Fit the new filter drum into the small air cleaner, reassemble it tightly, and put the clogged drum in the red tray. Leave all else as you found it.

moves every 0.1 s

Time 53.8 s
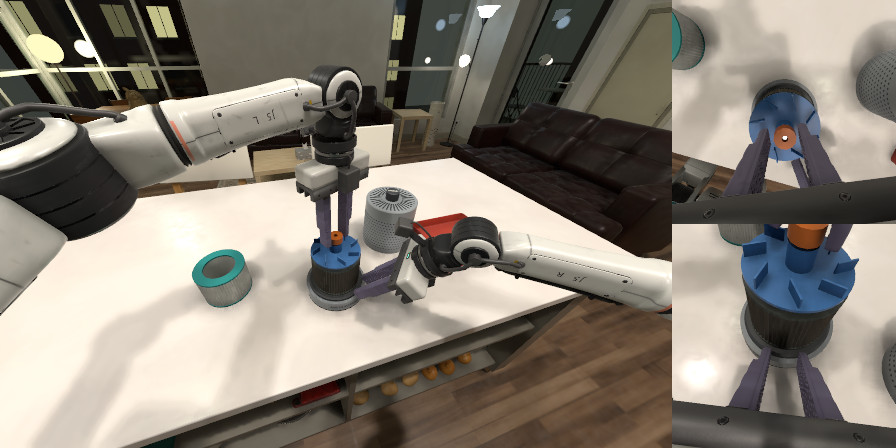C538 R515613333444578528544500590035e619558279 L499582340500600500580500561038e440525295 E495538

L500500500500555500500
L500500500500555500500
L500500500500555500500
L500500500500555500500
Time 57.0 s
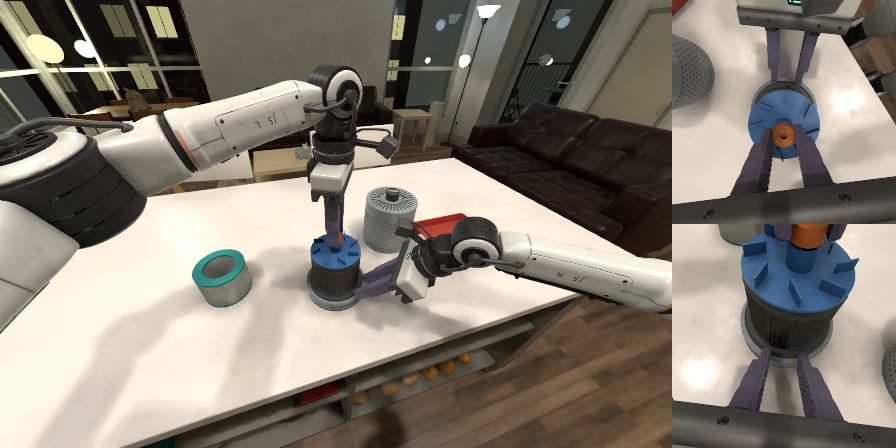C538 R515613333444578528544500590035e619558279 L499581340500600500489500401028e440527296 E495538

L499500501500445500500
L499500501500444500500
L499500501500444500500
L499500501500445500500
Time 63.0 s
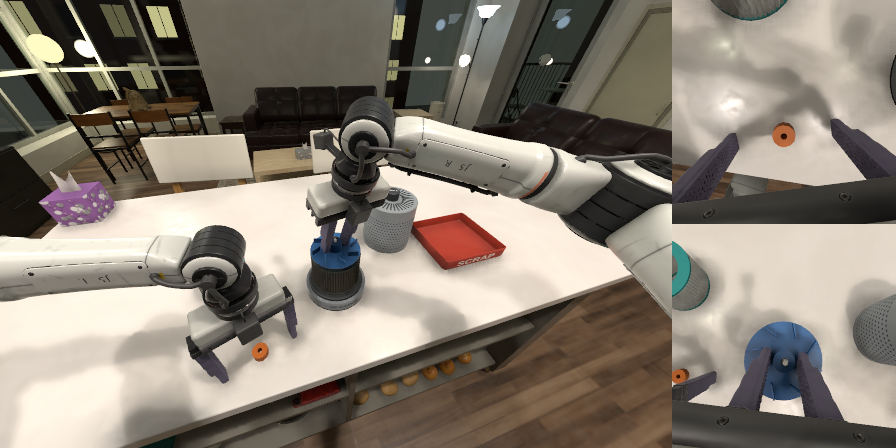C538 R499586340485595526588501548035e581537305 L463620299500600500582501558128e391543280 E495538

hold
hold
R500500500500500500485
hold
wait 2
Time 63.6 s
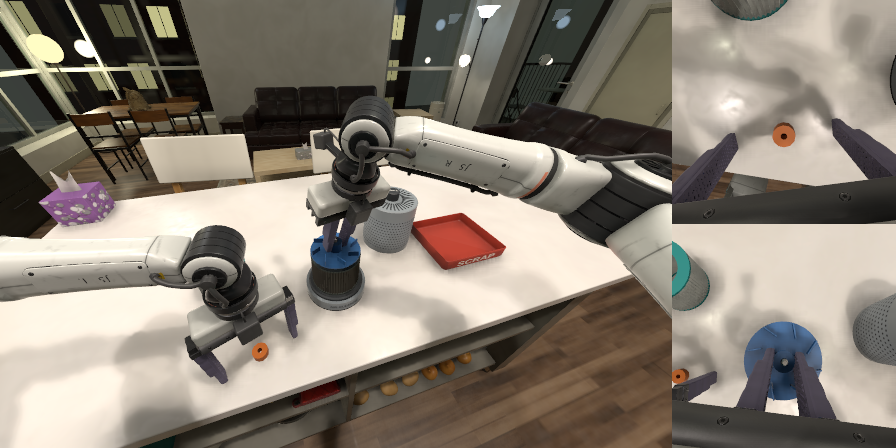C538 R499586341485595526588501548026e581537305 L463620299500600500582501558128e391543280 E495538

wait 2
R500498499500500500493 L500499500
R500494499500500500504 L500496500
R499488500 L500491500
R499481500 L500486500
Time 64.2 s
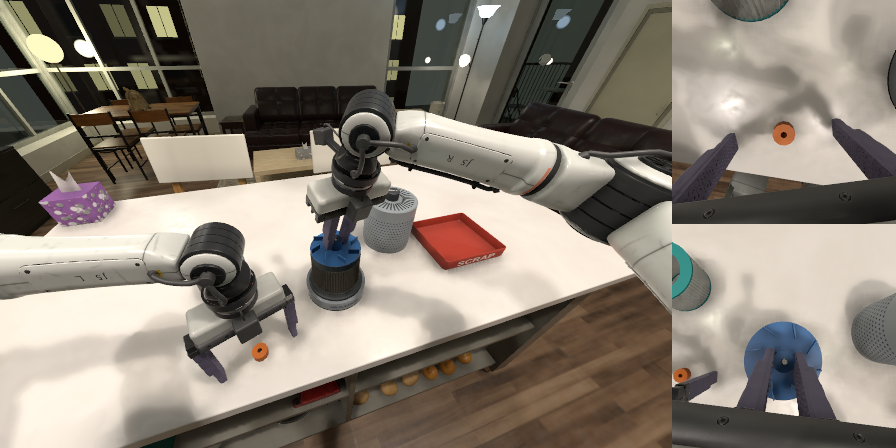C538 R499584340485595526588501548026e581535305 L463618299500600500582501558128e391542280 E495538

R500475500 L498480503501502501500
R502472499 L496474506503504501500
R508475499500501500500 L492469510504506500500
R517482499500503500500 L487465516506510500500
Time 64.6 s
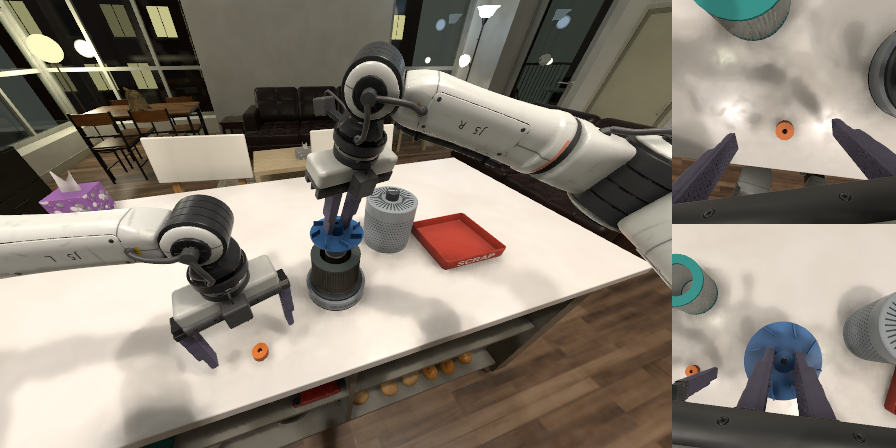C538 R501572340485595526588501548026e581530304 L461607301499600504585499553128e390537278 E495538

R527493498500505500500 L482467523507512502500
R538504497500507499500 L478474529508513502500e489486487
R544514497500508499500 L474482534508514502500
R544522497500509500500 L470491538508514503500
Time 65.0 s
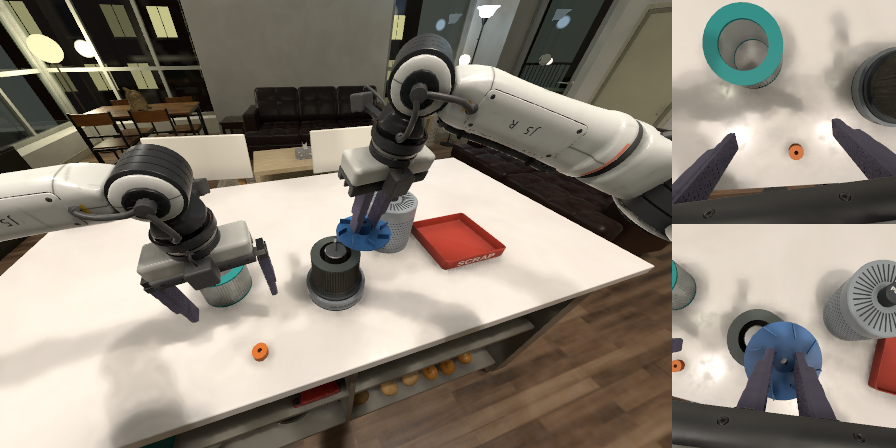C538 R516573339488595528592500539026e593532300 L452595313499599515594496535128e384532272 E495538

R543528497499509500500 L469496540508514504500
R542532497499509499500 L469498541509514504500
R541534497500509499500 L471500538508512504500
R539535497500509499500e531514477 L475501532507510503500
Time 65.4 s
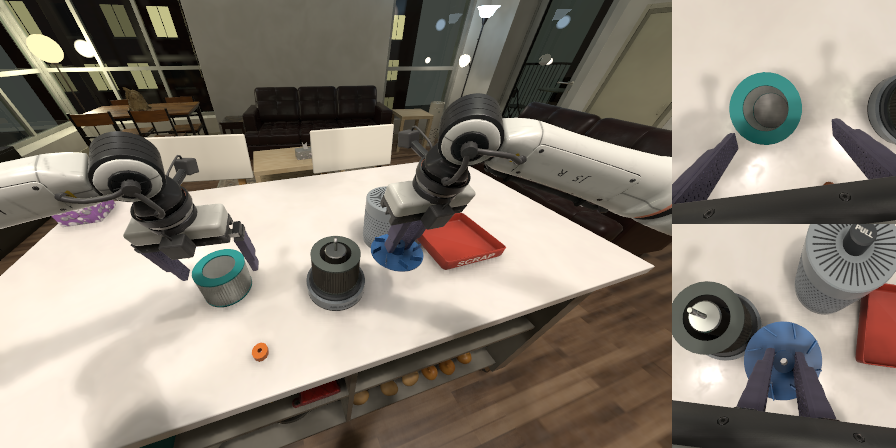C538 R534587338492595530597500526026e608539292 L439594331498596527599498515128e380534268 E495538

R538536497500509500500e528511476 L482502523506508503500
R537537497500509500500 L489502514504505502500e498500497
R532537498500509500500 L495502507
R525537498499508500500
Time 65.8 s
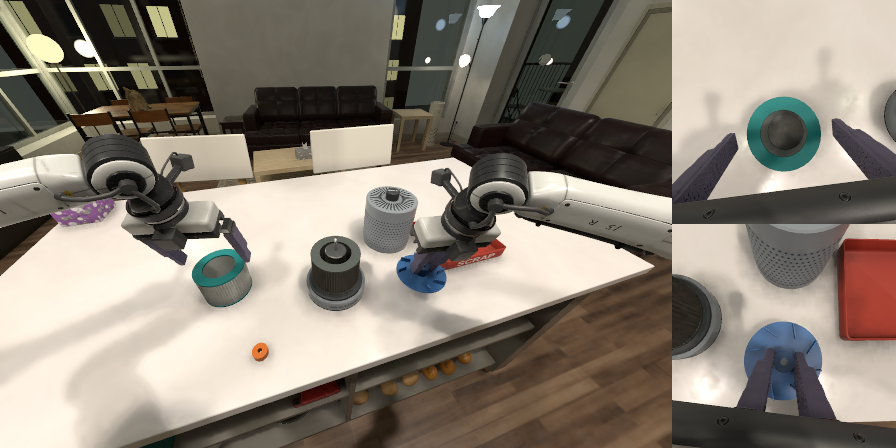C538 R550603337496595530599500512026e619544281 L433595338498594533600500506128e378534266 E495538

R516535498500506499500
R508529499500504499500
R502521500
R500513501
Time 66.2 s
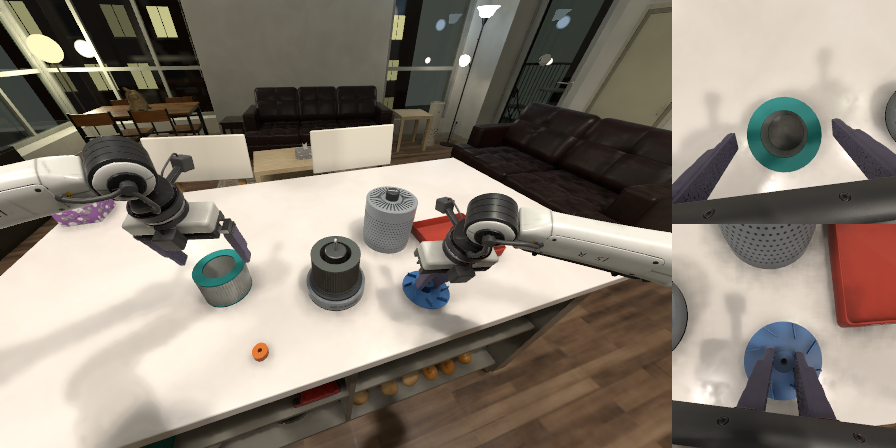C538 R555616336499595530600500506026e621549279 L433595338498594533600500506128e378534266 E495538

R500506500
hold
hold
hold
R500501500500500500510
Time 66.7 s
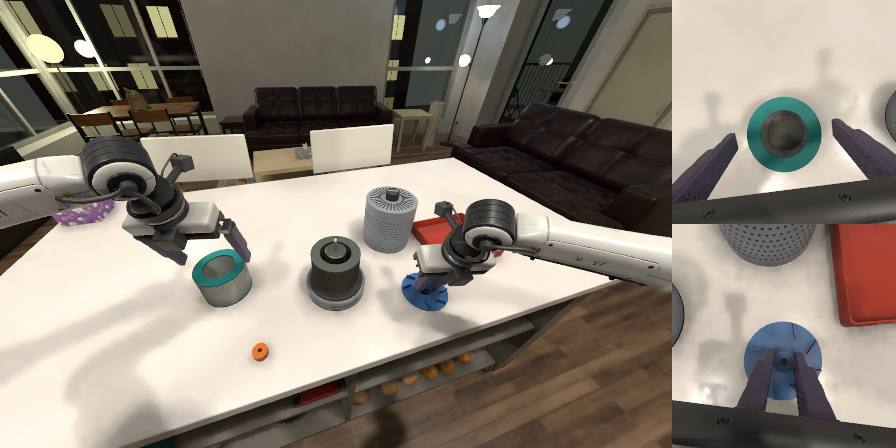C538 R555617336498595530600500506026e621550278 L433595338498594533600500507128e378534266 E495538

hold
hold
hold
hold
R500499500
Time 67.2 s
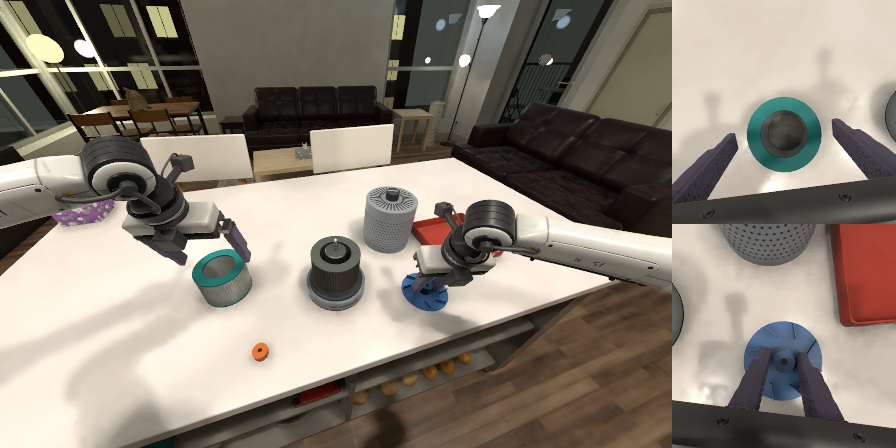C538 R555618336498595530600500506036e621550278 L433595338498594533600500507128e379534266 E495538

R500498500
R500495500
R500490500
R500485500
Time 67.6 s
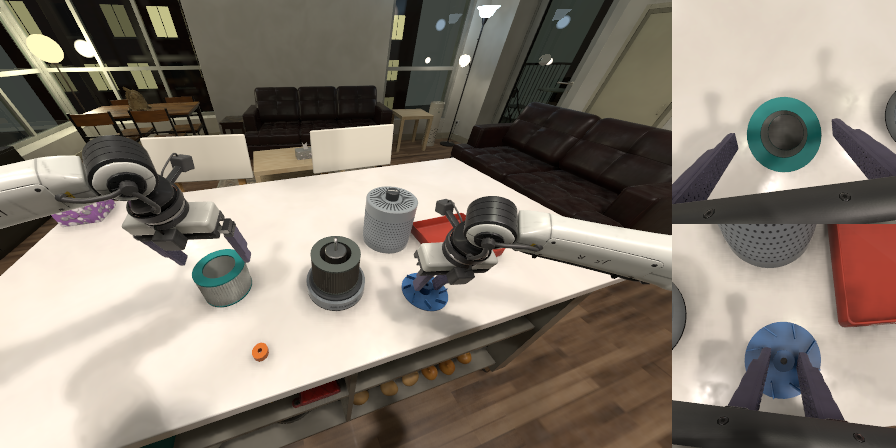C538 R555615336498595530600500506036e621549278 L433595338498594533600500507128e378534266 E495538

R498479500500499500500
R494472500500498500500
R487466501500496500500
R480463501501493500500
